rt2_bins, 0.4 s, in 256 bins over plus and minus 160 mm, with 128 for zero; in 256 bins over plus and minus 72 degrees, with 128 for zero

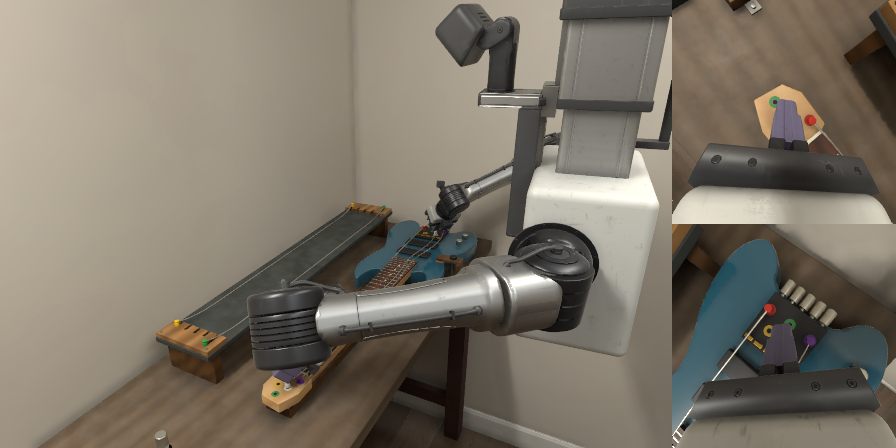R 408 -583 969, 45 -52 -73, -76 -65 0, 0. L 495 257 969, 53 42 -74, 62 -78 0, 0. Base. Camera 42 924 1619, 40 -83 -39, -91 -42 -4

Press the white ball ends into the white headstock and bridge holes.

0 125 128 122 128 128 128 254 126 129 122 128 128 128 254 128 128 128
